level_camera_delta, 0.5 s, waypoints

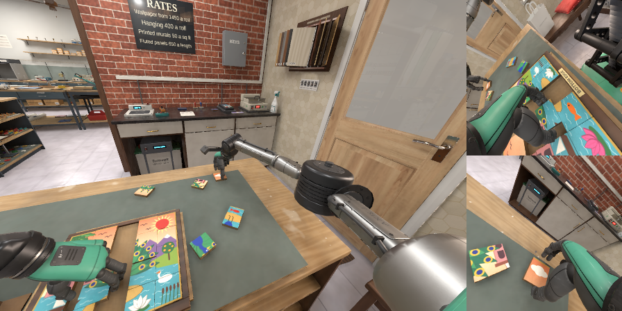R -45 422 623, 0 100 -1, -36 0 93, 64, tips 15 8 125, 24 87 125, 6 87 126, -10 40 66, -22 39 60. L -285 427 163, -15 99 4, -92 -13 -36, 59, tips 15 -11 124, 23 -86 126, 6 -84 126, -10 -42 57, -22 -42 52. Base. Camera 468, 2 47 88, 100 -5 0

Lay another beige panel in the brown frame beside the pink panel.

R499517501500498499501t500498500i500500500m500498500r500500500l500500500 L478499489499499503509t500504500i501494500m500496500r500501508l501502506 B500500500
